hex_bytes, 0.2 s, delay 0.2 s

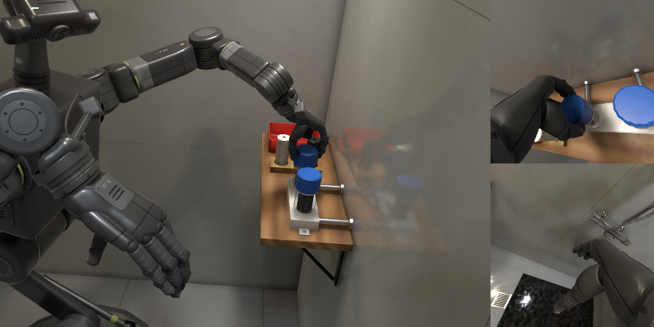R -113 413 419, 0 100 0, 98 0 -19, 96, tips 15 -12 123, 21 106 124, 4 106 125, -13 107 122, -28 104 102. L 188 559 989, 0 100 -1, -93 0 -38, 53, tips 15 -12 124, 24 -80 126, 7 -80 125, -10 -41 57, -21 -41 52. Base. Camera 688, 3 52 86, 100 -6 0

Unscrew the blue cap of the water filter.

7FB8048038008008000008008008008008008008008008008008008008008008008038008028147F13969B98008008008008008007FA80C8017F47FA7F8800800800800800800
